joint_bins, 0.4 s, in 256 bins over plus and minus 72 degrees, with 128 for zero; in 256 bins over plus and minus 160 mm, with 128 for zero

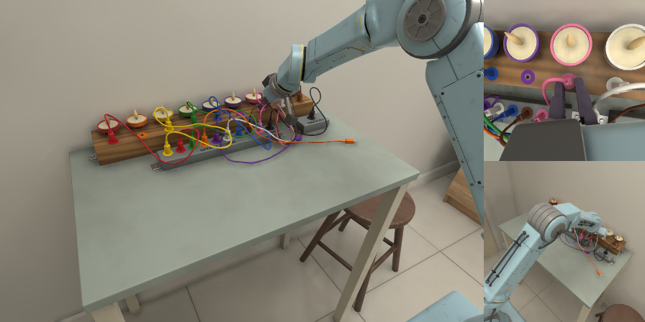R joints 7 42 7 83 15 23 -42, 763 -2 860, 60 16 -78, 26 -97 0, 15. Torso joints 374. Base. Camera 91 418 1244, 71 -38 -60, -45 -89 2

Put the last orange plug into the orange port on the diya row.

114 134 107 100 100 187 131 53 128 128 128 128
